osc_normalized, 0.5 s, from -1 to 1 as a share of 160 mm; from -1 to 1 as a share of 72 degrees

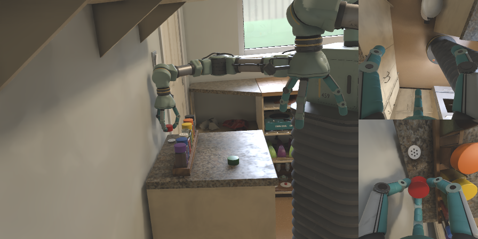R 502 -568 100, 0 1 -100, -26 97 1, 38, tips 0 -26 146, 23 14 146, -24 14 146. L 483 223 317, 0 0 -100, 0 -100 0, 142, tips 0 82 147, 71 -41 147, -71 -41 147. Base. Camera 1115 804 568, -42 -86 -28, -88 46 -10

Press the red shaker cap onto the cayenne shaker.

[0.034, 0.473, 0.267, -0.006, 0.003, -0.159, 0.68, 0.000, 0.000, 0.000, 0.000, 0.000, 0.000, 0.000, 0.000, 0.000, 0.000, 0.000, 0.000, 0.000, 0.000, 0.000, -1.00, 0.000, 0.000, 0.000, 0.000, 0.000, 0.000, 0.000, 0.000, 0.000, 0.000, 0.000, 0.000]
